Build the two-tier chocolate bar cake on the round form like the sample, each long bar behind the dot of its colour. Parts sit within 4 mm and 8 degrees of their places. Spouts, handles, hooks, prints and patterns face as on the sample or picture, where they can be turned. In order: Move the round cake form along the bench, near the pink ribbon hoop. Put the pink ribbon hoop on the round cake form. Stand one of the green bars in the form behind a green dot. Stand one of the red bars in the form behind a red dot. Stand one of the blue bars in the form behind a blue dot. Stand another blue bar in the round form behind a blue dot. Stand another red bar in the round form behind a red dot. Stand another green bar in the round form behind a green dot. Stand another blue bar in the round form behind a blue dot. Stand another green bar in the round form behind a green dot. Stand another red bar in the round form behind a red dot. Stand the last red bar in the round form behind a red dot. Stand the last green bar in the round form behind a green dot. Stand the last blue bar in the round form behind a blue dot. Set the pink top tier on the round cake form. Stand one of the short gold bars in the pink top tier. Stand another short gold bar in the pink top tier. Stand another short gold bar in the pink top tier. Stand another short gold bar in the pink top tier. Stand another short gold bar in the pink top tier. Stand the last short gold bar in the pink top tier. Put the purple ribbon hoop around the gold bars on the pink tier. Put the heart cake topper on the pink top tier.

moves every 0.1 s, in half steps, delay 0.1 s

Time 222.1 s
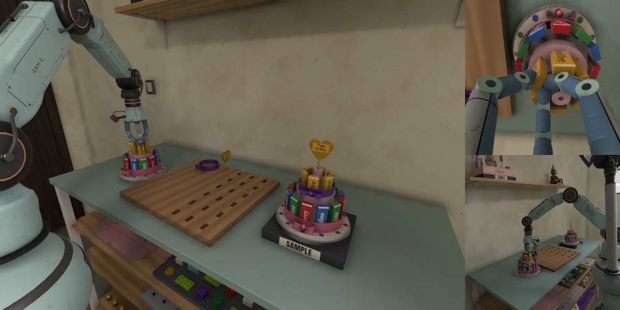C520 R402572483502600500452501588006t500484646i506506644m493506643e398469406

Rt500520488i495490494m505491495
Rt500507497i499496499m501496499
Rt500499500i501500500m499500500
Rt500497500i503501500m497501500
Rt500496500i504502500m496502500
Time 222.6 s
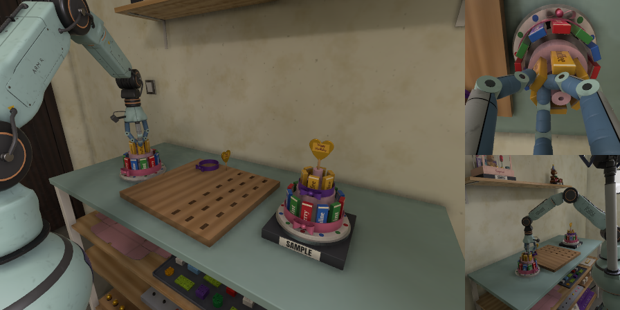C520 R402572483502600500452501588009t500482647i506506644m492506644e398469406

hold
hold
Rt500501499
R500498500
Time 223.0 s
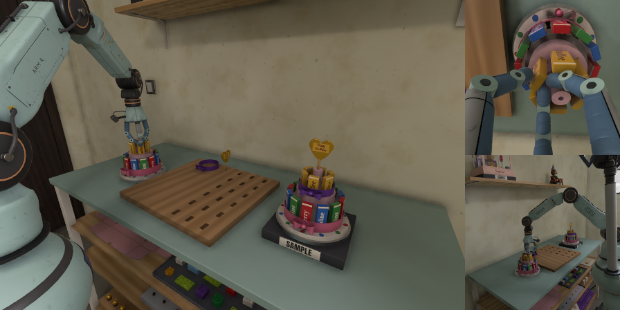C520 R402571483502600500452501588016t500478647i510508644m489508644e398469406

R500494500t500501500
R500488500i505502501m496501501
R500480500t500499500i507502502m495502502
R502476500500498500500t500494500i511504502m490504502
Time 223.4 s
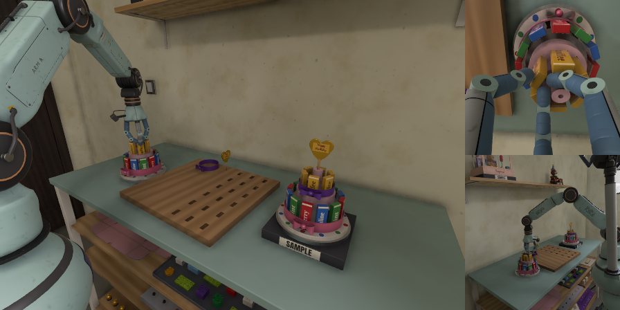C520 R402570483502600500452501588017t500480646i511509644m488508644e398468405

R512482502500490500500t500482500i519509502m482510502
R528492503500482500500t500472500i526514501m473515501
R556498509498464502500t500467500i531518500m469518500
R584500512498444502500m477513500
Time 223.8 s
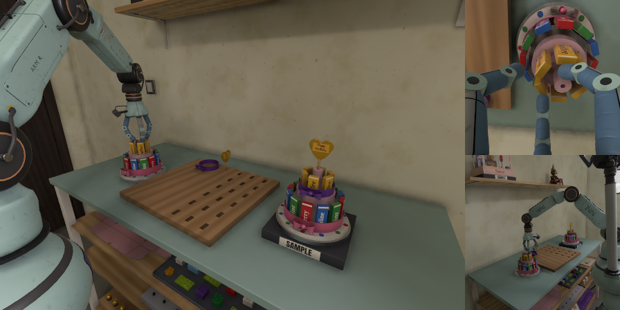C520 R406566484502600500443501582067t500456647i535520647m465521647e400468405

R602502514498432502500
R610500516500426500500
R614500515500424500500i502501500
R612500516500424500500
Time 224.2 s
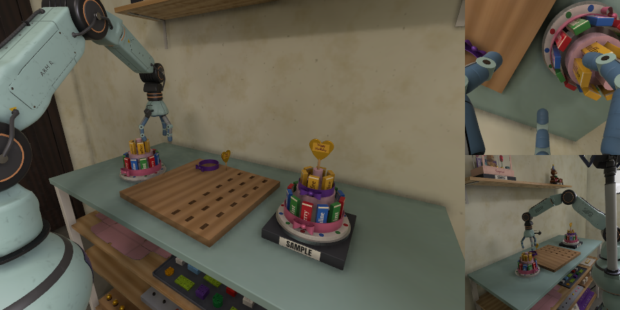C520 R429566487501600500409501542105t500439647i552531646m448530647e411474408

R614502515500422500500
R614500517500422500500
R610500518500424500500
R604502516500428500500
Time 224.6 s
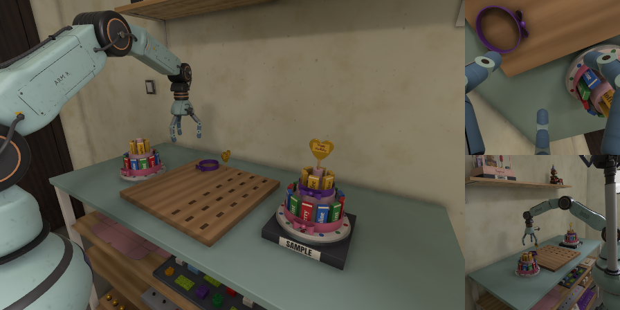C520 R454566491500600500401500485106t500439647i553531646m447531647e424486413

R588502512500440500500
R568502508502454500500
R538508505502472500500
R516522504500488500500
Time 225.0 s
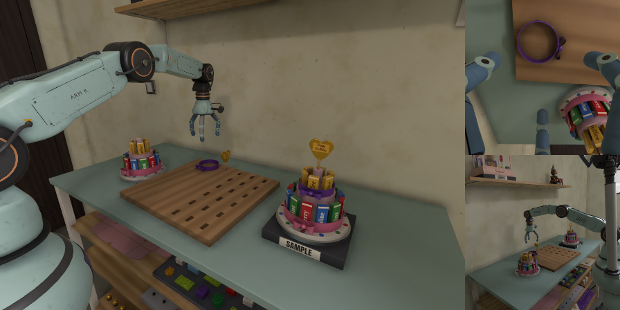C520 R471567493500600500415500447106t500439647i553531646m447531647e432500416

R504554502
R500580502
R500570500
R500546500
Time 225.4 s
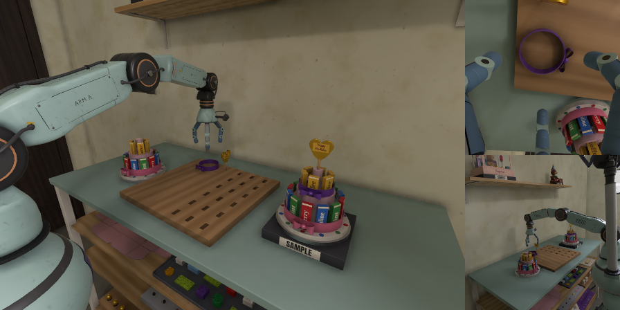C520 R472577493499600499417499444106t500439647i553531646m447531647e433504417

R500522500
hold
hold
hold
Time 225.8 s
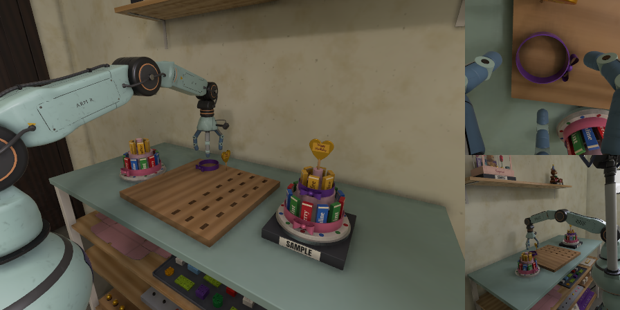C520 R472584493500600500417500445106t500439647i553531646m447531647e433506418

R498512500500502500500
R498530500500506500500t500502500i499499500
R500556498500508500500t500505500i494496500m505497500
R500572500500508500500t500502500i498498500m502499500
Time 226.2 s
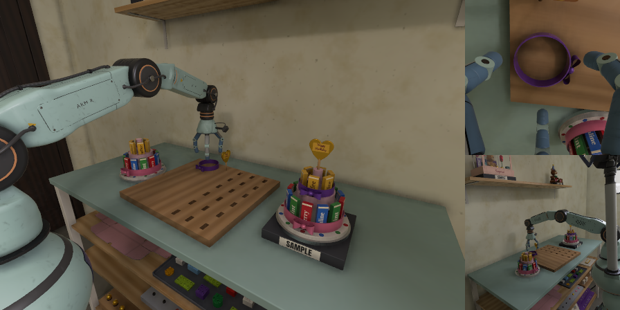C520 R472588493500600500415500447105t500440646i553530646m447531647e433506418

R500560500t500503500i496498500m504498500
R500540500i495498500m504498500
R500518500t500502500i495497500
Rt500503500i495497500m504497500
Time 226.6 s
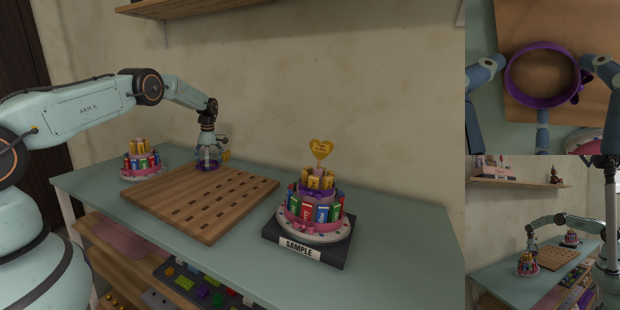C520 R472600493499600499414499449095t500444646i547527646m452528647e434513419

Rt500503500i495497500m504497500
Rt500503500m504497500
Rt500501500m503499500
Rt500504500i493496500m507496500
Rt500508500i489493499m512494499
R500498500t500509500i488493499m512493499
R500492500
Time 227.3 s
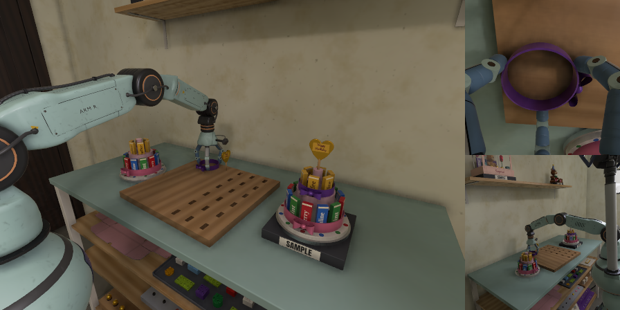C520 R472600493500600500414499449087t500446647i543524647m456525647e434513419

R498478500
R490446498
R478414498500498500500
R446388499500494498500
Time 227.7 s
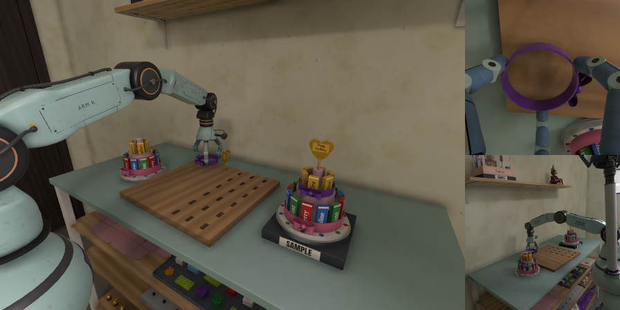C520 R470588493500600500414500449087t500446647i543524647m456525647e432504418

R414382496500492500500
R388390494500490500500
R374414493498490500500
R370448495498488500500
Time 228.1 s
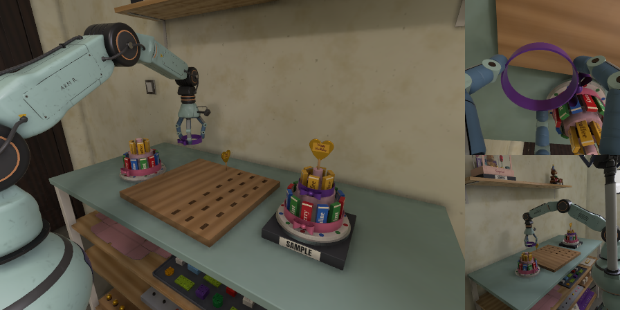C520 R451567492501600501417501444087t500446647i543524647m456525647e422487413

R370476495498488502500
R372492495498490502500
R374498495500490502500
R380500495500488502500
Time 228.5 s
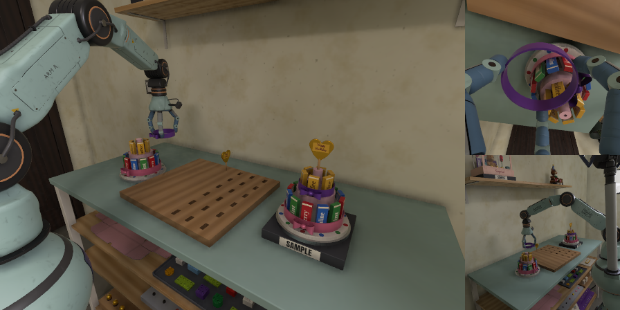C520 R422562491501600500422500437087t500446647i543524647m456525647e408474409

R390500494500490500500
R416502498500492500500
R448500499
R476500499
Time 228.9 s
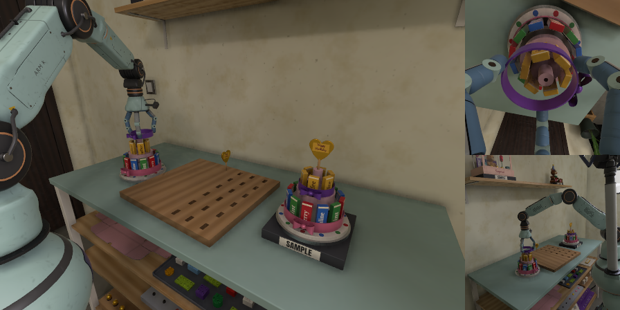C520 R400562490501600500427501432087t500446647i543524647m456525647e397470408

R492500500
R500500500500500502500
hold
hold
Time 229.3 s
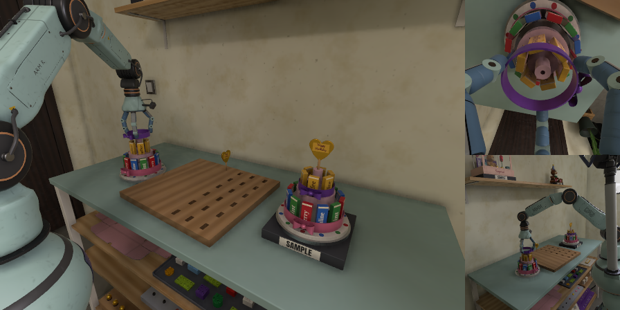C520 R399562489500600500427500432087t500446647i543524647m456525647e397470408

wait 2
R500500500
R498500498498500500500
hold
R498502496498500498500
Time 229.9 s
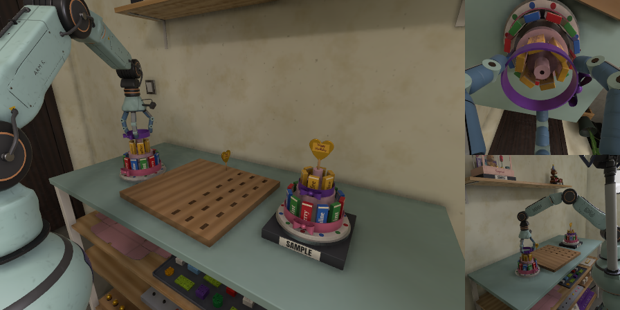C520 R398562489500600499427499432087t500446647i543524647m456525647e397470408

R500508496
R500516498
R500532500i489495499m511493499
R500542500
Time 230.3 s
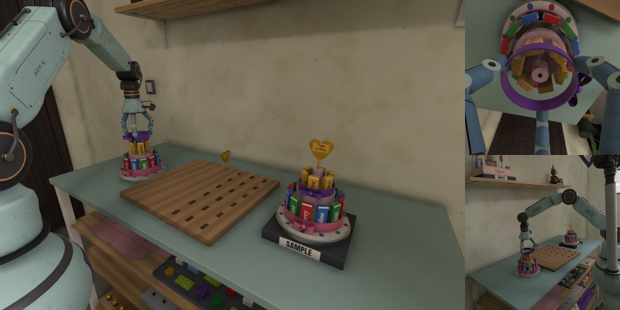C520 R398565489501600499427500432087t500446647i543524647m456525647e396471408

R500548500
R500546500
R500540500
R500530500
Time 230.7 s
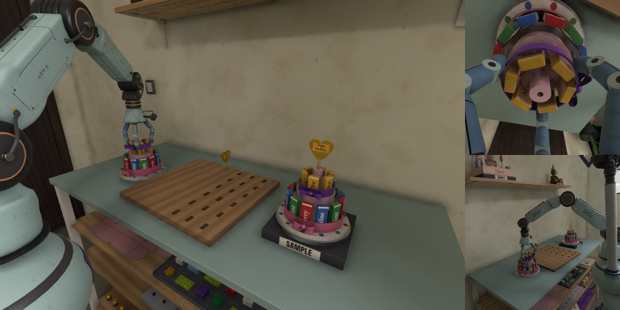C520 R398576489501600498427499432087t500446647i542524647m455525647e397475412

R500522500
R500514500
hold
R500502500
